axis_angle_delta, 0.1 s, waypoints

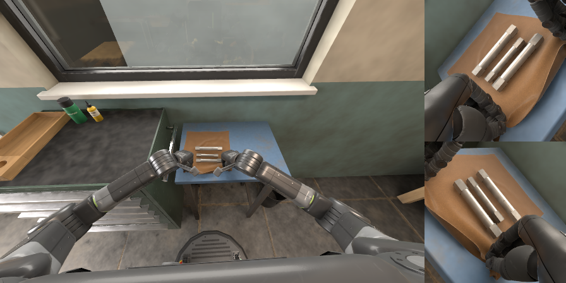R 408 -89 13, 1 0 -100, 95 31 1, 0, tips 15 45 125, 20 53 126, 5 46 125, -13 47 122, -28 49 110. L 417 88 13, 1 0 -100, -93 38 -1, 0, tips 14 -37 125, 21 -49 125, 4 -48 126, -13 -47 122, -27 -49 109. Base. Head -3 49. Camera 69 -4 599, 66 -3 -75, -5 -100 0

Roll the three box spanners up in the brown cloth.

right position: -0.1 -0.1 -0.4; rotation: 0.36 0.75 -0.56 0.4; thumb: 0.2 1.8 -0.7; index: -0.1 -0.9 -0.3; middle: 0.0 -0.5 -0.2; ring: 0.0 0.1 0.0; little: 0.0 0.0 0.0
left position: 0.0 0.1 -0.4; rotation: -0.15 0.89 0.43 0.3; thumb: 0.3 -2.2 -0.8; index: 0.0 1.0 -0.5; middle: 0.1 0.6 -0.3; ring: 0.0 0.0 0.0; little: 0.0 0.0 0.0
base: 0.0 0.0 0.0
head: 0.7 -0.5
